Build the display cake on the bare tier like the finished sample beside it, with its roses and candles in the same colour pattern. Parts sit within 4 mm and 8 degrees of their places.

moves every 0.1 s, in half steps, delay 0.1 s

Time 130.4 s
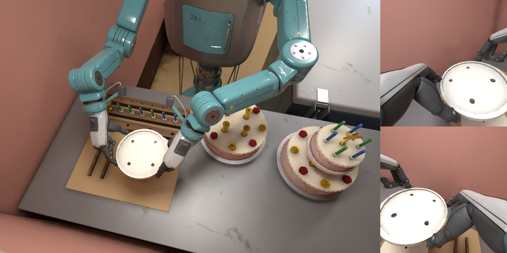C563 R450663315540591489474500403059t514496625i515595626m507544567e439647410 L483663306459591510525501597060t513505624i515404627m506456568e573618362

hold
hold
hold
Rt505505501i500497500
hold
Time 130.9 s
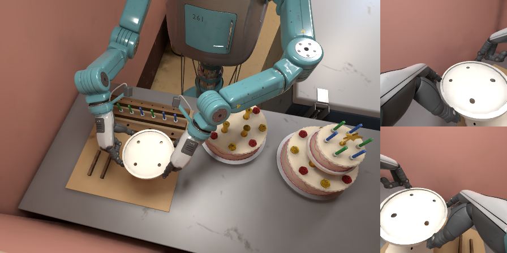C563 R450663314541591489474500403059t514496625i515595626m507544567e439647410 L483663306459591510525500597060t513505624i515404627m506456568e572618361

hold
hold
hold
R512498504 L504498508
R522498512e496512508 L514498512500504500500
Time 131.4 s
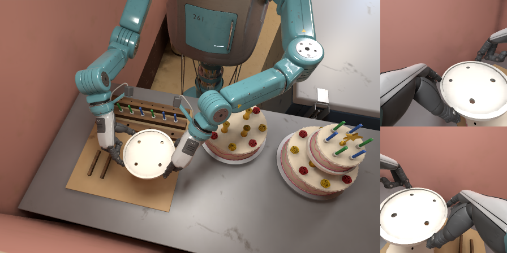C563 R450663314541591489475500403059t514496625i514595625m507544567e439648410 L483663306459591510525500597060t513505624i515404627m506456568e573618361

R542498521500504500500e488520516 L534498519
R561498531500506500500e484522520 L551498529502506502500
R577500538500506500500e480520522 L569498537502506502500
R587498544500506498500e476512518 L579498540500506500500
R593500550500506498500t503504501e480506514 L583500544500508500500
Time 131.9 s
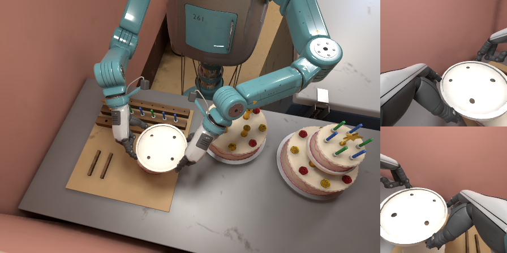C563 R464663322540591488471500404059t514496625i514595625m507544567e434653415 L496663312459591512528500596059t513505624i515404627m506456568e592618362

R593500550500506498500e498510508 L585500544502508500500
R593500550500506498500 L585500544502508500500
R595500550500506500500 L585500544502508500500
R593498550500506500500 L585498542500508500500
R593496550500506498500e536506489 L585498542500508500500
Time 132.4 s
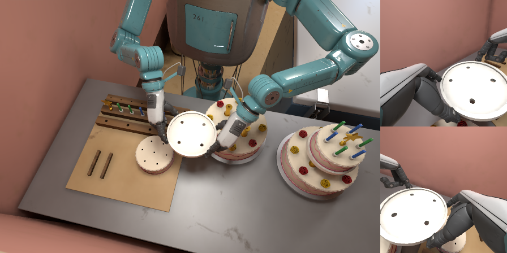C563 R487663335539591485466499406059t514496625i514595625m507544567e439657416 L519663323460591514534500594059t513505624i515405627m506456568e616618371

R593498550500508498500e530496485 L585498544502508500500
R593500550500508500500e538496483 L585500544502508500500
R591498548500506500500e540488479 L583500542502508500500
R587498546500506500500e544488479 L579500540502506500500
R573498539e544494485 L565500533500506500500
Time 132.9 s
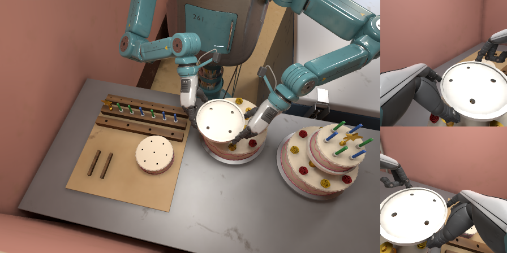C563 R510663348538591483460499408058t514496625i514595625m507544567e448655412 L542663334461591517540500592059t513504624i515405627m506456568e635617386

R559500531500504498500e536492485 L551502527500506500500
R542504521e518484486 L536504519
R530508515500502500500e508480486 L526510515502502500500
R520514510e500484492 L516516512
R512518506e498492496 L508518508
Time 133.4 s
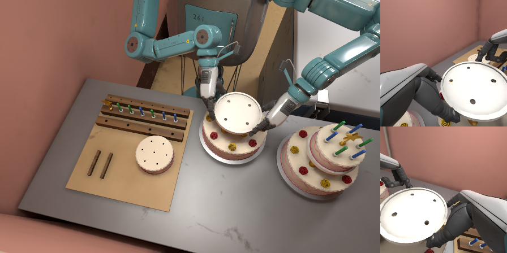C563 R522664354538591482457500410058t514496625i514595625m507544567e452652409 L553665339462591518543500590059t512504624i515406627m506456568e642616395

Re498498498 L502512504
R502504500
hold
hold
R502500498 L498500500
R500502498t501504500i501496501 L498502500
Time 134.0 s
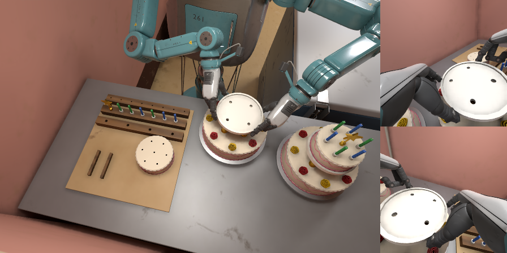C563 R523667355538591482457500409058t514496625i514595625m507544567e452652409 L554667339462591518543500590059t512504624i515406627m506456568e642617395

R500504498 L496504500
R500506500498502498500 L496506500498502498500
R502508500 L498506500
R502508500 L498506500
R502506498500500498500 L498506500
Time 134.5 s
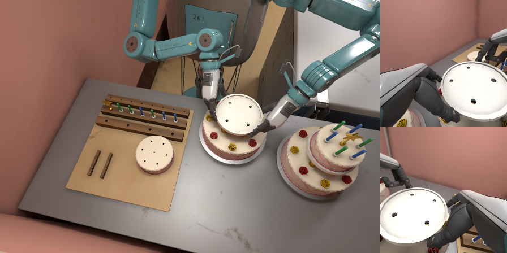C563 R523669355539590481457499410058t514497624i514595626m507544567e451654410 L554668339463591517543501590058t512504624i515406627m506456568e642617395

R502506498 L498506502
R502506500 L498508502
R502510500 L498510502
R502510500 L498510500
R502508500 L498508500
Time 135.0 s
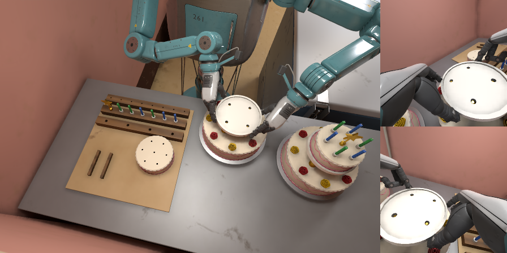C563 R523671355539590481457500410058t513497624i514595626m507544567e451655411 L554670339463591518543500590057t513504624i515406627m506456568e641618395

R502504500
L498502502
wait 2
R500500500t502502500i501498500 Lt503496501
Rt501500500i500501500 L500502500t503501500i500494498m500500502
R498500500t500499500 Lt502507499i500489497m500500505
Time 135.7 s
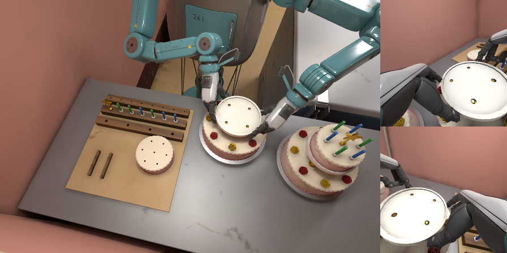C563 R523672355539590481457500410058t513497624i514596625m507544567e451655411 L554671339462591517543501590058t513504624i515406627m506456568e641618395

Rt500498500i500502500 L502500498t502508499i500488497m500500506
R496500502t500497500i500502500 L504500498t502508498i500490497
R494500504t500497500i500503500 L508498496t501503499
R492496504t501493499i501507499m500500503 L508496498
R492490502m500500505 L506490498
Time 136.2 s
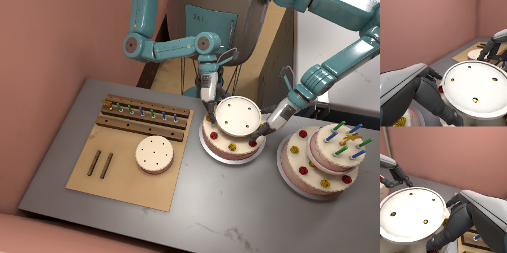C563 R522671355539590481457500410066t513492624i514601625m506544568e450655411 L555671339462591518543501590072t515512623i515394624m506456574e642618395

R494478502t502496499i501504499m500500505 L506478498
R496466502m500500504 L504466498
R498468502i500502499e500480490 L502470498
R500476500 L502476500
R500472500 L500474500
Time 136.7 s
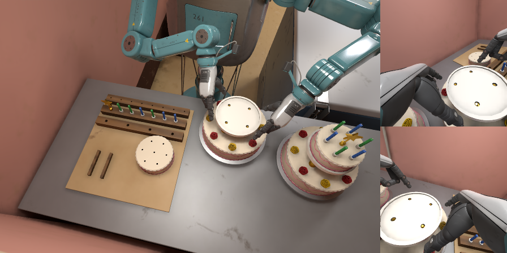C563 R521665356539590481457500410071t515488623i515604624m506544574e449653410 L556665338462591517543501590072t515512623i515394624m506456574e642616396

R500464500e498472484 L500468500
R500468500e494466482 L500470500
R500480500e494474486 L500480500
R500490500e496486494 L500490500
hold
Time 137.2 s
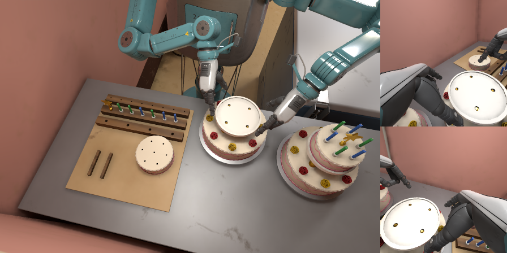C563 R521658356539590481457500410070t515488623i515602625m506544574e449646406 L556658338463591518543501590072t515512623i515394624m506456574e643615396

hold
hold
hold
R500496500e506506504 L500496500
R500482500498500500500e520514514 L500484502e500492502
R502466500e532512523 L500466502498500500500e498484502
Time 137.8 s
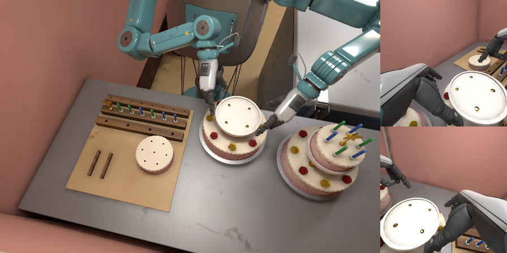C563 R521657356539590481457500410070t515488623i515602625m506544574e450647407 L556657338463591518543500590072t515512623i515394624m506456574e643614396

R502452502e541502527 L500452502e498478502
R500448502e541494527 L500448500e496476502
R498454500e535486525 L500454500e496474500
R500458498e532482523 L500458498e496474500
R500458500e534482523 L500458498e496476500
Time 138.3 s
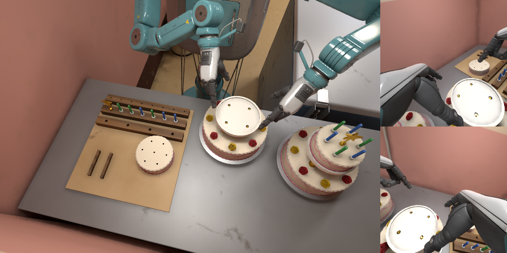C563 R521645356539590480457499410070t515488623i515602625m506544574e460645414 L556645338462591517543501590072t515512623i515394624m506456574e642608397

R500462500e537486527 L500462500e494480500
R500474500e537490531 L500474500e494482502
Re533502527 Le496496500
R500500498
hold
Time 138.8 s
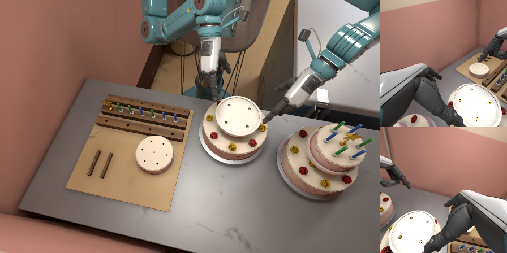C563 R521638356539590481457499410070t515488623i515602625m506544574e468644420 L556638338463591517543501590072t515512623i515394624m506456574e641605397

R500498498500500500500
hold
L500498500
hold
R500500500
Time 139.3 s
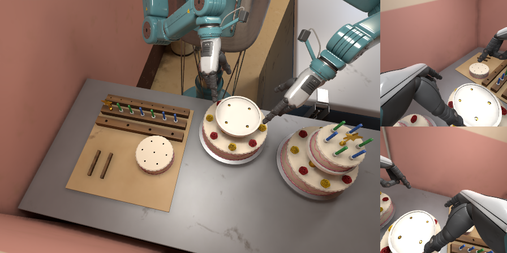C563 R521638356539590481457499410070t515488623i515602625m506544574e468643420 L556638338463591517543501590072t515512623i515394624m506456574e641605397

hold
hold
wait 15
R490506496t500509502i500496501 L490504498502498498500t500490502i500509502
R478514492500498502500t500515502i500491501e472500501 L474508495t500485502i500514502
R458528485502496502500t500516501i500489500e440496499 L450518487500496498500t500483501i500516501
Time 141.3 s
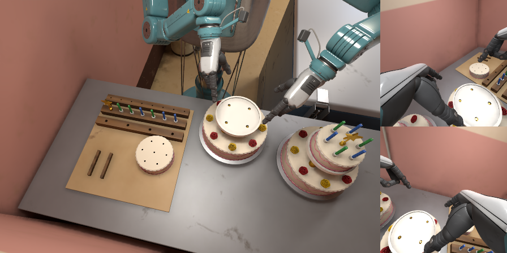C563 R520639355539590481457499410064t515492624i515598626m506544574e466644420 L554639338463591517543500590065t516508624i515399625m506456574e639607395

R440538477502494502500t500512500e414492502 L430526481498492498500t500488500i500512500
R423548472502494502500t500509500e400488506 L414532480498490496500t500497500i500501500
R417552468502492502500i500495499e408494518 L406534478498490496500t499494500i500506500m500500499
R413554468502492504500t500504500i500499500e429502527 L401536476498490496500t500496500i500502500m500500501
R413554468502492504500t500505500i500497501m500500498e443506531 L403536476498488496500t500496500i500504500
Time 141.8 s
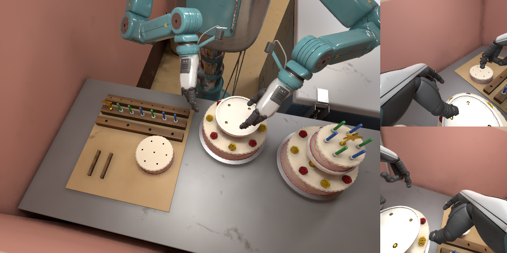C563 R501650348538591484462500407041t515509625i515587625m506544574e443642424 L534646333464592514536500593042t515492625i515414626m506456574e621617382

R413554468500492504500t500501500i500497500m500500501e453508529 L403536476498488496500i500502500m500500501
R415554468500492504500t500501500i500496500m499500500e463510529 L402536478498488496500t500496500i500504500m500500497
R415556468500494504500t500501500i500496500m500500498 L404538478498488496500t500499500i500501500m500500499
R415554468502494504500t500499500i500499500m500500501 L406544478498488496500t500496500i500504500m500500498
R415554468502492504500t500502500i500497500m500499500 L412554478498490496500t500501500i500499500m500500501
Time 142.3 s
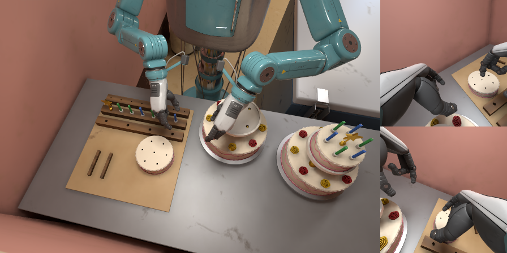C563 R479665340535593488469500405037t515512625i515583626m506544572e433643430 L508656326467594509526499597037t515488625i515418626m506456573e595624373

R413554468500492504500t500498500i500501500m500500502 L418564480500492496500
R413554468500492504500 L428576481500494498500
R415554470500492504500t500498500 L436582483m500500501
R421550472500494504500 L450582487t500501500
R431544473500496502500 L462576491e450516515
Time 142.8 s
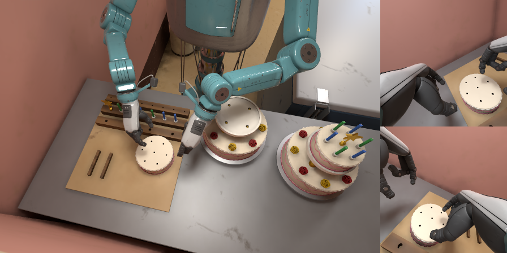C563 R456680332533594492476500403038t515510625i515583626m506544574e429640430 L488675321469595508521499598037t515489624i515417626m506456574e572631375

R454530481500496502500 L478558494
R472518489 L488536494498500500500
R486508494 L496518498
hold
hold
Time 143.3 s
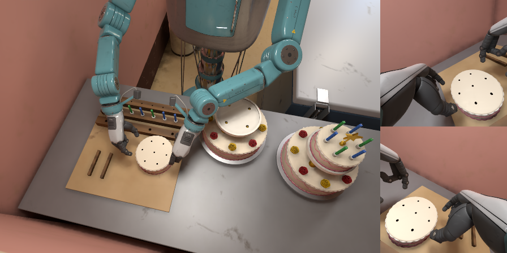C563 R446686328532594493479500402038t515510625i515583626m506544574e429638428 L483686320469595507521499598038t515489625i515417626m506456574e567632377

hold
hold
R500514500 L500512498
R500528498 L498528498500500502500
R500546498 L498548498
R500556500 L498556500
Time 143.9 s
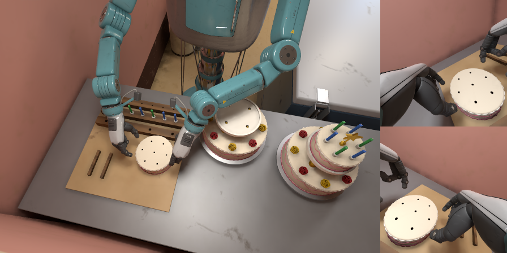C563 R446690328532594493479500402038t515510625i515583626m506544574e431639427 L483690320468594507521500598038t515489625i515417626m506456574e565634379

R500550502500498502500 L500550502
R500534500 L500532500
R502516498 L498516500
R506504498 L494506500
R508500498 L492500502
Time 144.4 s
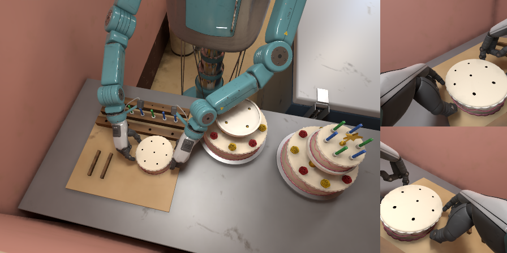C563 R447699328531595493480500402038t515510625i515583626m506544574e435640426 L482699320468594507521500598038t515489625i515417626m506456574e561636381

R508500500 L490498502
R508500498 L492500502
R508500498 L494500502
Rt500501500 L496500500
Rt501505500i501496500m500500499
